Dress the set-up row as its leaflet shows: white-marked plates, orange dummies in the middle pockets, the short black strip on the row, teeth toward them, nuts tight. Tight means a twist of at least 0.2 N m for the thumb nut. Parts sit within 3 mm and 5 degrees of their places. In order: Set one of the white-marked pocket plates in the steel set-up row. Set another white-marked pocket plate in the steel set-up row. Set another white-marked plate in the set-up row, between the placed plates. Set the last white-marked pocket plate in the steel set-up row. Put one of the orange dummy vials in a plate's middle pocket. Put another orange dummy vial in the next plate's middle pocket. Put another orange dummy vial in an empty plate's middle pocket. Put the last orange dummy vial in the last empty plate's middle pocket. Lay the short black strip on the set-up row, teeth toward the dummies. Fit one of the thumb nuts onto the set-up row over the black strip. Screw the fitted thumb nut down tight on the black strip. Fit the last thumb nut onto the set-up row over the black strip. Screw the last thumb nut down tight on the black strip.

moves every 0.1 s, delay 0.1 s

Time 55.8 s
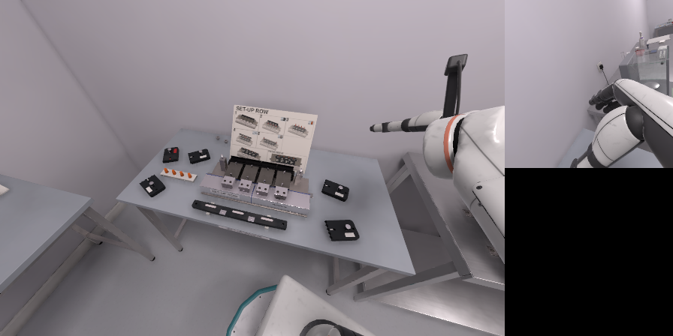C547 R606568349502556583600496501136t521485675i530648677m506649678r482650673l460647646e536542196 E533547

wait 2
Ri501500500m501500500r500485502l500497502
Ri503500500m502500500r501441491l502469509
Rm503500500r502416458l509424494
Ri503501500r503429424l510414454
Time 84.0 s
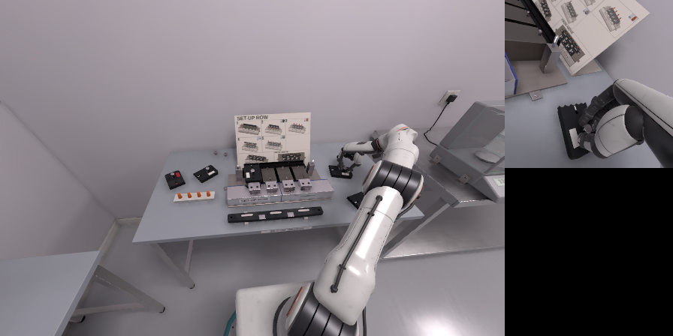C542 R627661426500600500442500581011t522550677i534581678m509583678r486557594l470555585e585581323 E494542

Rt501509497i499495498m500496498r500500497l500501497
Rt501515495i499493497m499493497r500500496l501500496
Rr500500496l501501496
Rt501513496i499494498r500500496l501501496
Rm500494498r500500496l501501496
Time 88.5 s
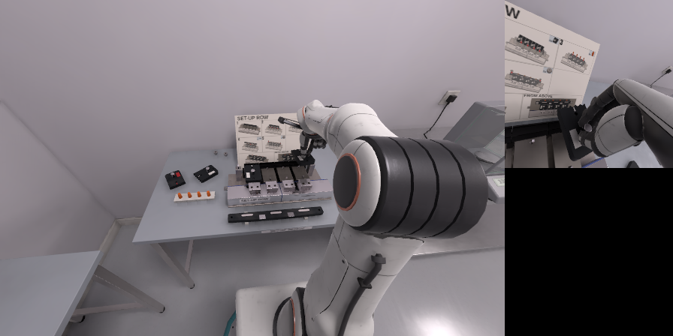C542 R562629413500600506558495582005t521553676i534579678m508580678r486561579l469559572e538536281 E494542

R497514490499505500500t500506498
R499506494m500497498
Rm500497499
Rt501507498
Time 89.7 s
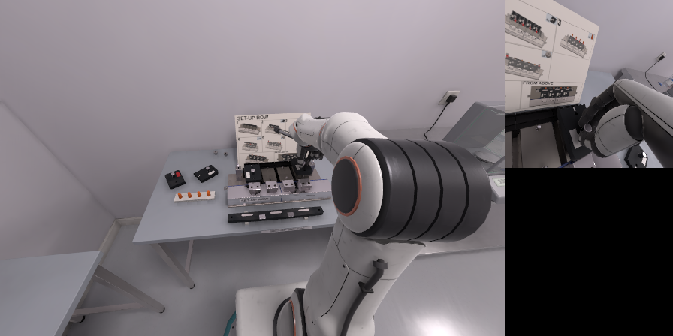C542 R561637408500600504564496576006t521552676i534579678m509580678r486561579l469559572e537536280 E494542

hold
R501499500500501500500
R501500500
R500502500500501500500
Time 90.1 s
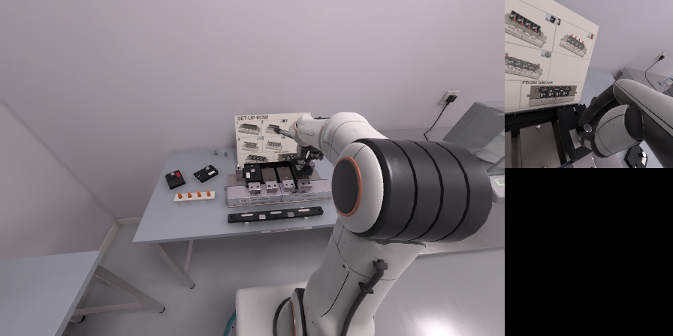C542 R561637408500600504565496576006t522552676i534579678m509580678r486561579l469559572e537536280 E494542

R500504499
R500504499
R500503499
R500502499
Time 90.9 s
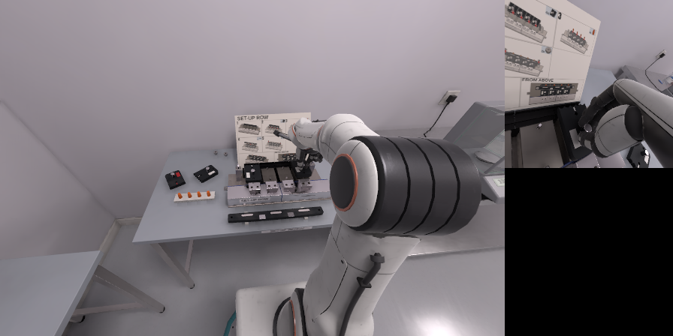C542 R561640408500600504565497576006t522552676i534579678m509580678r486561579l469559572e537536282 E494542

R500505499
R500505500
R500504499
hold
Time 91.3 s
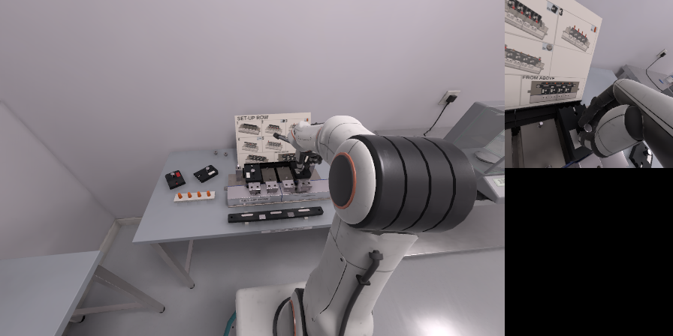C542 R561643408501600505565496576006t522552676i534579678m509580677r486561579l469559572e537537283 E494542

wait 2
R500499500t500504499i499498499m500498499
Rt500499500i500499500m500499500
Ri500501500m500501500
Rt500499500i500502500m500502500
R500498499t500498500i500503500m500503500
Rt500497500i500503500m500503500
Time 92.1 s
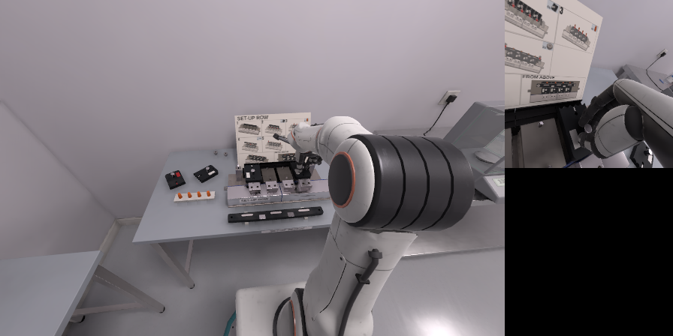C542 R561644408500600505565496575010t521550676i534580678m509582678r486561579l469559572e537537283 E494542

R500498499t500491500i500510500m500510500r500500504l501498505
R500498499t500487500i500514500m500516500r500498505l500498505
R500495499t500484500i500517500m500517500r500497510l501498508
R501491499t500490500l501499506
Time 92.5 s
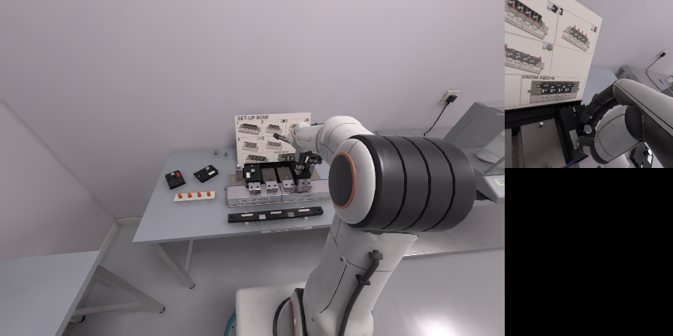C542 R561643408501600505565496575033t521539677i534593678m509595678r486559584l469557576e537537283 E494542

R501484499m500504500r500500505l500500504
R501479499r500500503l500500502
R502482495501499499500r500500503l500500502
R505488489502497498500i499501500
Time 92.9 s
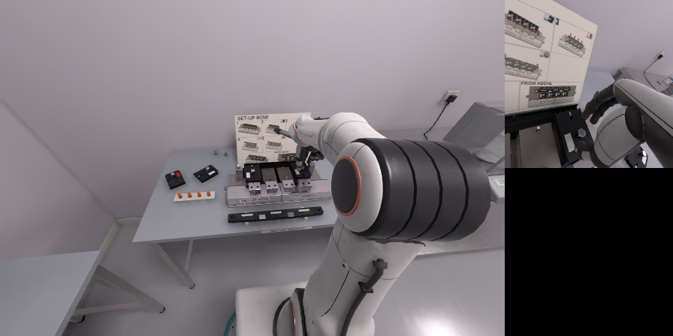C542 R561636408501600505565495576049t521532677i534601678m509602678r486558591l469556582e537536280 E494542

R509487481504494497500r500499502l501500502
R513482475506491496500l501499501
R517478468508489496500l501499501
R519478465508489496500
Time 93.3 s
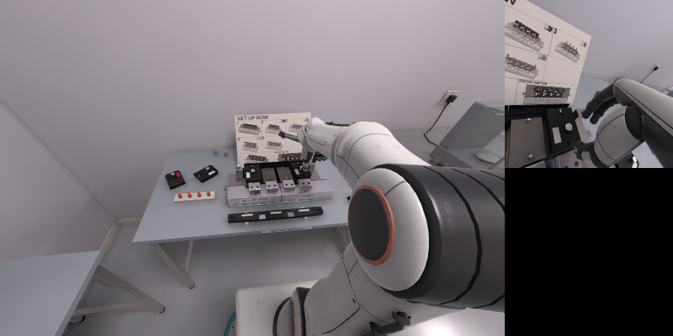C542 R566629400505599513556486582049t521531677i533602678m509602678r486557594l470556584e536534268 E494542

R518482469504490497500
R515488476501492498500
R514491480500493499500
R516494481499492498500
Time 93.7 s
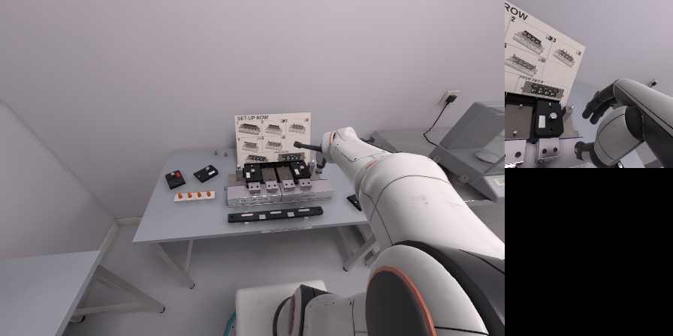C542 R573622388507598521543479588049t521531677i533602678m509602678r486557594l470555584e532535250 E494542

R518496484498492497500
R519498486497492497500
R520499489499492497500
R522500493501492496500
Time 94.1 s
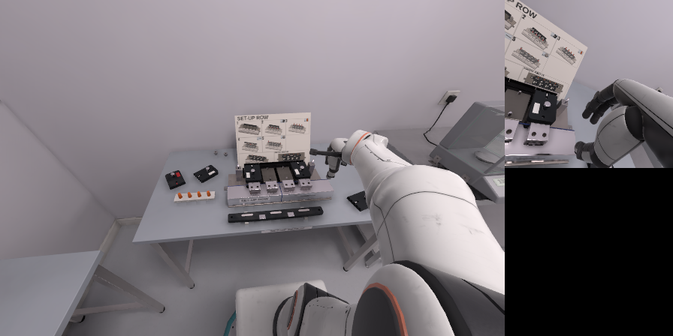C542 R581621381508598520531479593049t521531677i533602678m509602678r486557594l470555584e529536246 E494542

R524502495501493495500
R525504496501493496500
R525507497501492498500
R526509499501492498500
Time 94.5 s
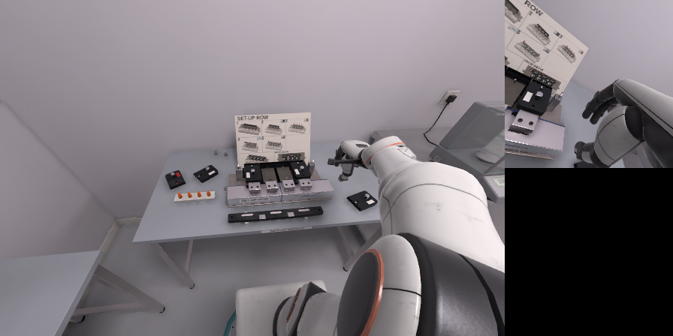C542 R592622379511597523519476595049t521531677i533602678m509602678r486557594l470555584e528536250 E494542

R533515500499490499500
R540522499496488501500
R543527500493487502500
R544530500491487502500
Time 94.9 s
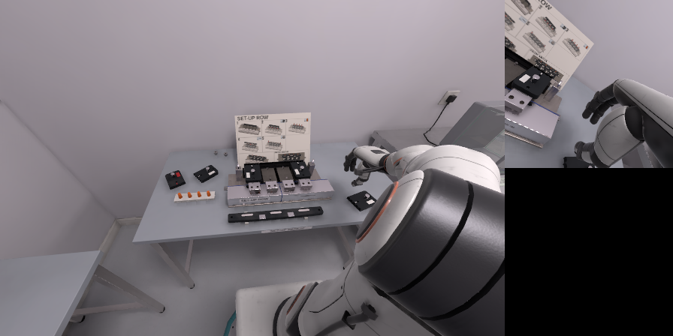C542 R607629379507598521503479598049t521531677i533602678m509602678r486557594l470555584e536534263 E494542

R543531501490487502500
R541530501491487502500
R537527500492489501500
R532524500493491500500
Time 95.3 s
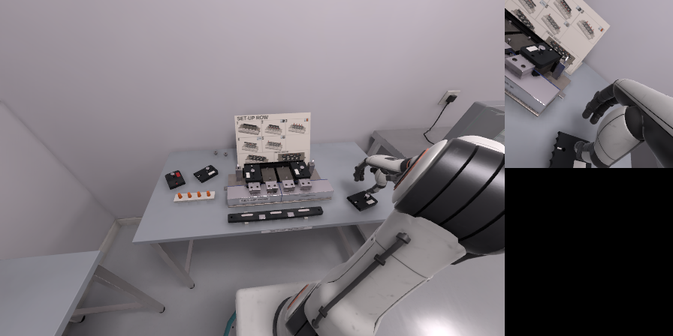C542 R625643378500600508483493598049t521531677i533602678m509602678r486557594l470555584e558539281 E494542

R523516500495493500500
R515510500496496499500
R508504499
R501501499500500499500
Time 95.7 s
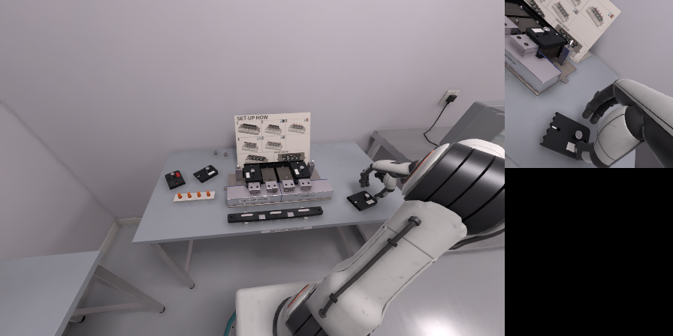C542 R634650378500600500473500596049t521531677i533602678m509602678r486557594l470555584e571547290 E494542

hold
hold
R499499500500500500500
hold
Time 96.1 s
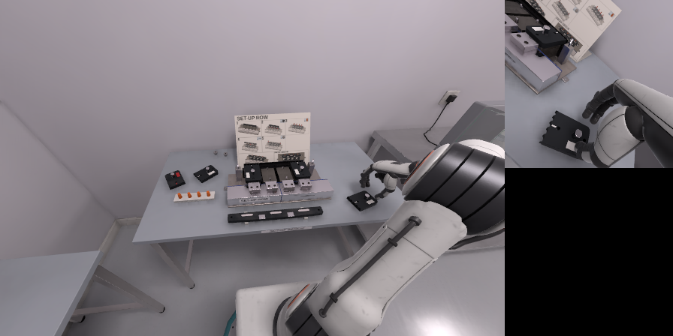C542 R634650378500600500474500596049t521531677i533602678m509602678r486557594l470555584e571547290 E494542

R499503500t500504500i500497500m500496500
R499511500t500510500i500491500m500490500
R499518500t500512500i500489500m500488500
R499519499t500511500i500489500m500488500
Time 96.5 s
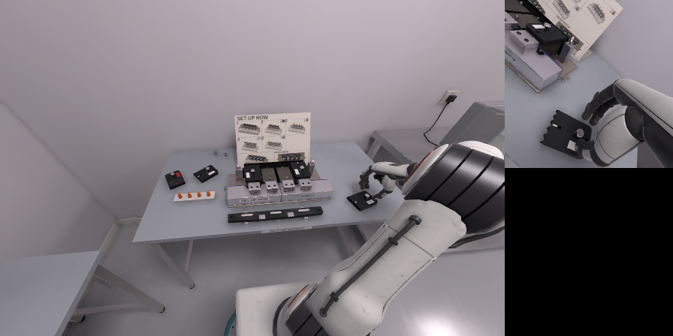C542 R634654378500600500474500596037t521538677i533596678m509595678r486557594l470555584e572547291 E494542

R499516499t500510500i500489500m500488500
R499511499t500510500i500489500m500495500
R499506500t500503500i500495500m500495500
R499502500t500499500i500498500m500499500
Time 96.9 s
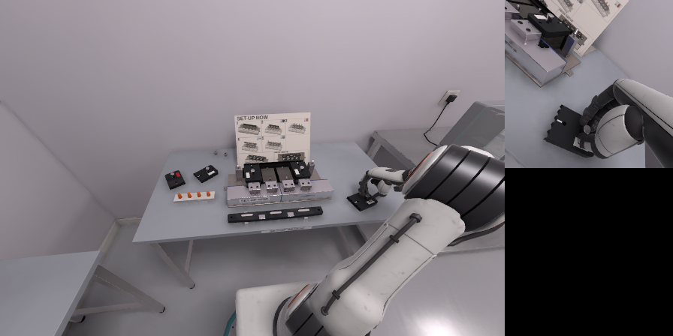C542 R634660378500600500473500596012t521550677i533583678m509583678r486557594l470555584e574549292 E494542

Rt501508497i499497499m500495498r500501498l500500499
Rt502518494i499493497m500492496r500500496l500500496
Ri499493497m500492496r500500496l501501496
Rt501514496r500500496l501501496
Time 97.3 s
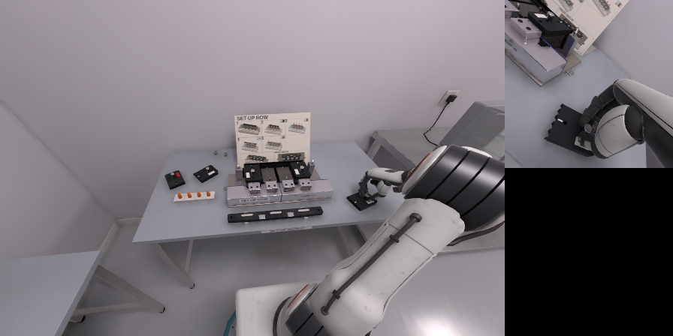C542 R634661378500600500473500596007t522552676i533581677m509581677r486557591l470555582e574549292 E494542

Rt501514496i498493498m499492497r500500496l501501496
Rr500500496
Rt501513496r500501496l500501497
Rt501512496i499493498m500494497r499501496l500501497
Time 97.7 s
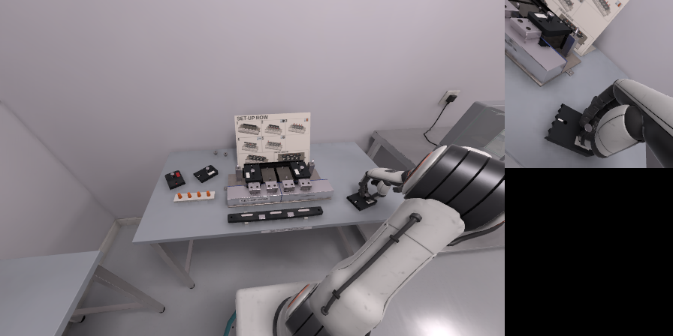C542 R634661378500600500474500596006t522553676i533581677m508580677r486557586l470557577e574549292 E494542

Rr499501496l500501497
Rt501511497i499494498m500495498r499501496l500501497
Rt500510497
Ri499495498r500502498l500501498
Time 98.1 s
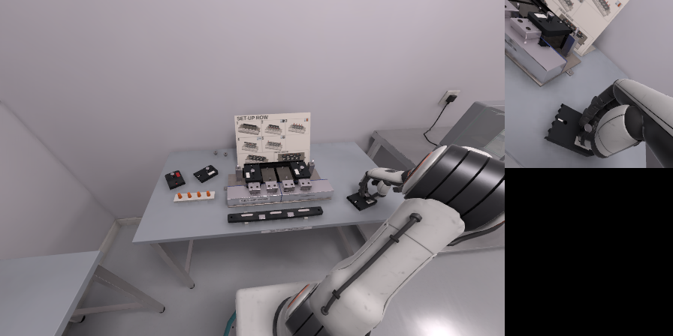C542 R634661378500600500474500596007t522552676i533581678m509580677r486558581l469558574e574549292 E494542

R499496499t500509497m500495498
R499489499r500502499
R499479499r499502499
R499466499
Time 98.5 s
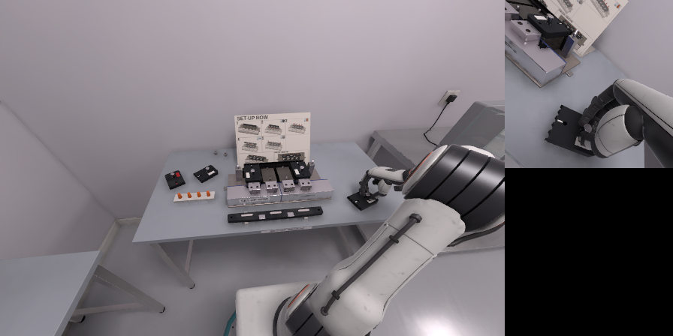C542 R634658378500600500474500596007t521552676i533581677m509580677r486560580l469559572e574549292 E494542

R500461499t501511497
R500463500t501513496i499493498m500494497
R499475500t501515495m500493497
R499487500t501514495
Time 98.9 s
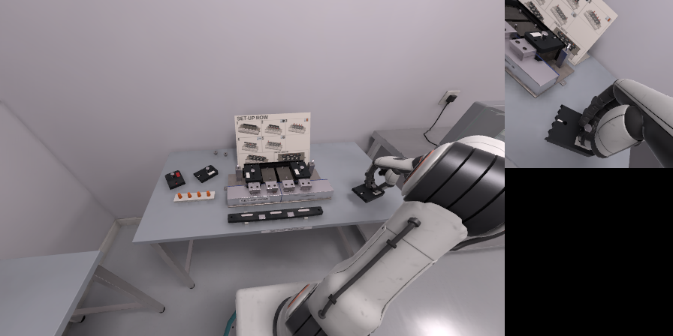C542 R634644378500600500474500596006t522553676i534581678m509580677r485561579l469559572e570546289 E494542

Ri498492497m499492497
hold
hold
R499498499
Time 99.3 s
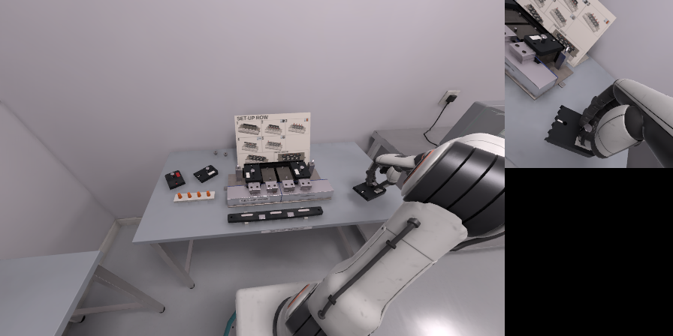C542 R634642378500600500473500596006t522553676i534580678m508579677r485561579l469559572e569545289 E494542

hold
R498498499
hold
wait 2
R497493503500502500500
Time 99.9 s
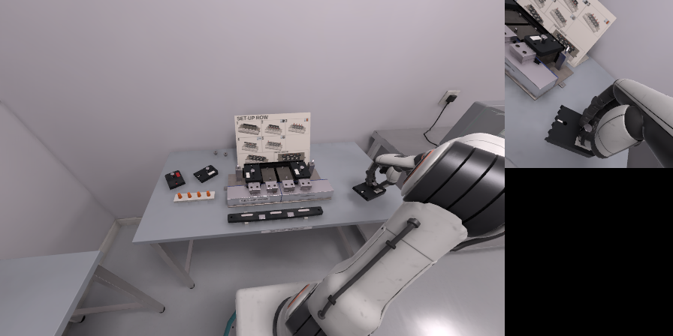C542 R634642378500600500473500596006t522553676i533580677m508579677r485561579l469559572e569545288 E494542

R494486507500504500500
R490476512500507500500
R488469517501511500500
R485461522501514500500
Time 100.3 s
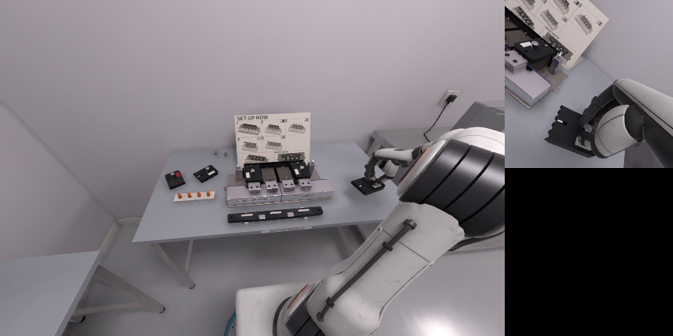C542 R631635382499600500482500598006t522553676i533580677m508579677r485561579l469559572e566544288 E494542

R482455525501516500500
R481453526501516500500
R481455526501516500500
R481460527501517500500
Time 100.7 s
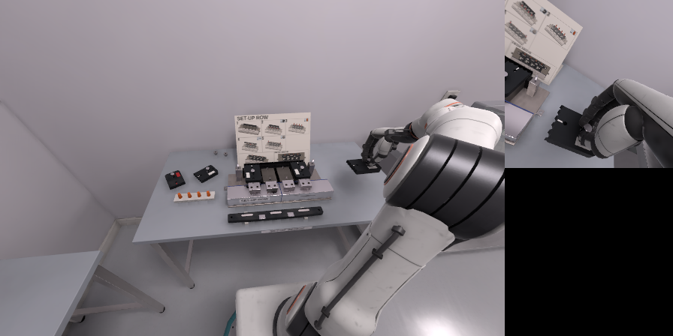C542 R624617394499600501506499600005t522553676i533580677m508579677r485561579l469559572e558540286 E494542

R480466528501517499500t500513496m500494497
R477477527501517500500
R475485524501517500500
R470492518501518500500
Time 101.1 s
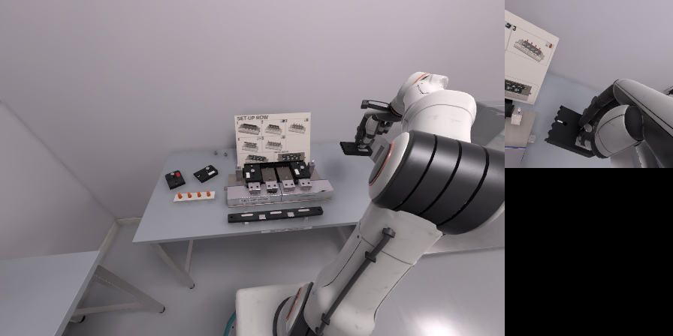C542 R615605406498600501532499595006t521553676i533580677m509579677r485561579l469559572e552539286 E494542

R466496511501518499500
R462499504501518499500
R459499499501518500500
R458499496501518500500
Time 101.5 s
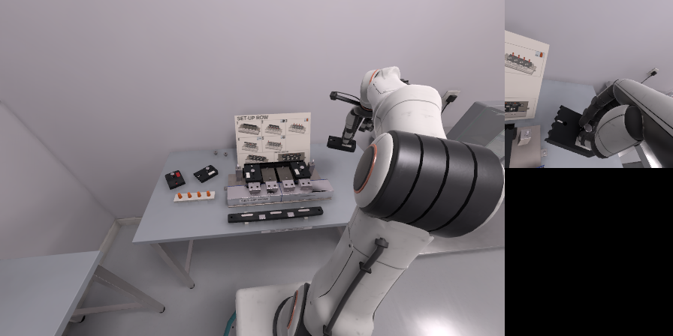C542 R600604410500600502557498582006t521553676i533580677m509579677r485561579l469559572e546538284 E494542

R459499495500518500500
R458499495500519500500
R459499496500519500500
R459500496500518501500
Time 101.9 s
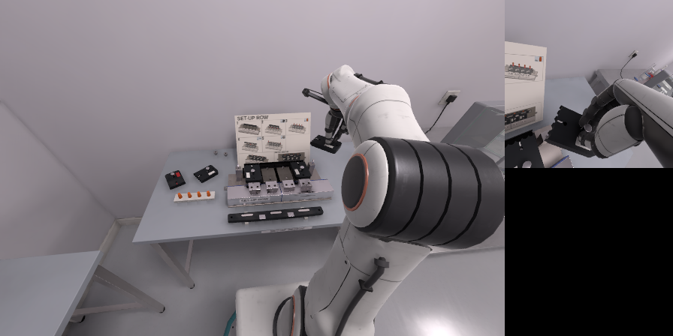C542 R582604409501600505578496563006t521553676i533580677m509579677r485561579l469559572e539536280 E494542

R460502496499517501500
R461509496499518501500
R462517496499518501500
R465528496498517501500
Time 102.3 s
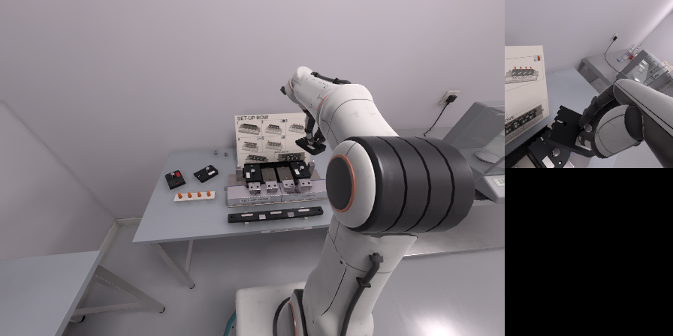C542 R565606408503600506592495539006t521553676i533580677m509579677r485561579l469559572e536537282 E494542

R466536496498517501500
R468542496499516501500
R470543496499515501500
R472541496499514501500
